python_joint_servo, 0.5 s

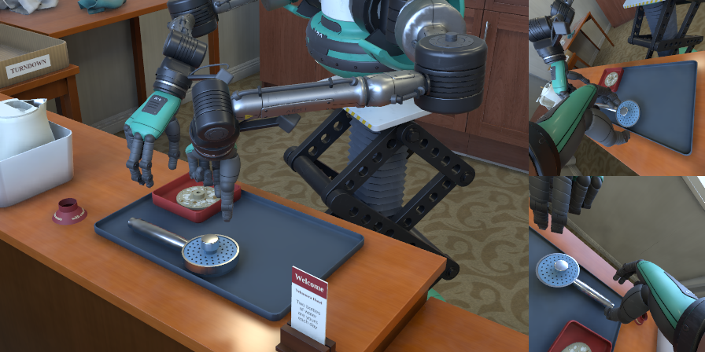R joints 85 6 -82 84 49 -68 45, 523 162 142, 2 -1 -100, 81 58 1, 57, tips 14 11 124, 24 82 125, 6 83 126, -10 40 66, -22 39 59. L joints 100 71 -95 85 127 -88 -94, 459 346 166, 0 0 -100, 27 96 0, 57, tips 15 -11 125, 24 -82 126, 6 -82 125, -10 -40 66, -21 -39 59. Torso joints 217. Base. Camera 726 1193 680, -32 -82 -47, -93 37 -1
right.servo_j([1.479, 0.101, -1.428, 1.471, 0.850, -1.184, 0.787])
right.gripper.move(0.057)
right.move_thumb(0.014, 0.011, 0.124)
right.move_index(0.024, 0.082, 0.125)
right.move_middle(0.006, 0.083, 0.126)
right.move_ring(-0.010, 0.040, 0.066)
right.move_little(-0.022, 0.039, 0.059)
left.servo_j([1.744, 1.247, -1.653, 1.481, 2.224, -1.540, -1.640])
left.gripper.move(0.057)
left.move_thumb(0.015, -0.011, 0.125)
left.move_index(0.024, -0.082, 0.126)
left.move_middle(0.006, -0.082, 0.125)
left.move_ring(-0.010, -0.040, 0.066)
left.move_little(-0.021, -0.039, 0.059)
torso.move(0.217)
base.move(0.000, 0.000, 0.000)

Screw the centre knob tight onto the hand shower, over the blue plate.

finish()
